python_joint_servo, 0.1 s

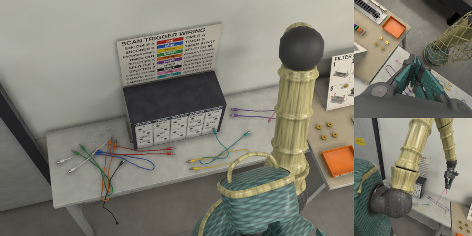R joints 157 11 -52 119 -9 -57 -41, 327 -634 386, -44 7 -89, 13 99 1, 1. Torso joints 788. Base. Camera 11 339 1729, 36 -34 -87, -65 -76 3
arm.servo_j([2.747, 0.193, -0.909, 2.084, -0.154, -1.001, -0.710])
arm.gripper.move(0.001)
torso.move(0.788)
base.move(0.000, 0.000, 0.000)

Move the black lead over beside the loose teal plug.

arm.servo_j([2.727, 0.243, -0.971, 2.035, -0.157, -0.997, -0.739])
arm.gripper.move(0.000)
